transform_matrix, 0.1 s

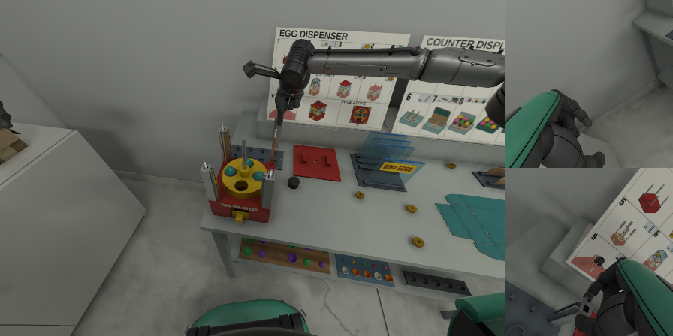R 628 -155 967, -1 1 -100, 96 -27 -1, 10, tips 15 28 124, 15 63 125, 6 44 64, -10 41 57, -22 41 52. L 454 440 1087, 0 0 -100, -97 25 0, 24, tips 15 -20 124, 15 -74 125, 6 -44 74, -10 -40 66, -22 -39 60. Base. Head -6 41. Camera 136 -9 1295, 66 -8 -75, -11 -99 1
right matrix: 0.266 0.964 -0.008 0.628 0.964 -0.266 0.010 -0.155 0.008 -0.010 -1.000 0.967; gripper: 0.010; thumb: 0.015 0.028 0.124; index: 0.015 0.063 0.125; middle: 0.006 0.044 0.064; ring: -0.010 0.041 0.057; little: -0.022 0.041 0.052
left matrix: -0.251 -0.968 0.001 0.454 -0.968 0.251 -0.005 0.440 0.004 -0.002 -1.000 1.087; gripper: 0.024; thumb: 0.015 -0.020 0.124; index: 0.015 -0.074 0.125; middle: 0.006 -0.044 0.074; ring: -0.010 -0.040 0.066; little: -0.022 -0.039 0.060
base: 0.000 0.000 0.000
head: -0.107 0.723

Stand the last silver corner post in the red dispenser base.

right matrix: 0.257 0.966 -0.009 0.628 0.966 -0.257 0.010 -0.155 0.007 -0.011 -1.000 0.994; gripper: 0.000; thumb: 0.018 0.054 0.115; index: 0.020 0.035 0.114; middle: 0.006 0.045 0.062; little: -0.021 0.042 0.051
left thumb: 0.015 -0.019 0.124; index: 0.015 -0.073 0.125; ring: -0.010 -0.040 0.065; little: -0.021 -0.039 0.060
head: -0.104 0.722
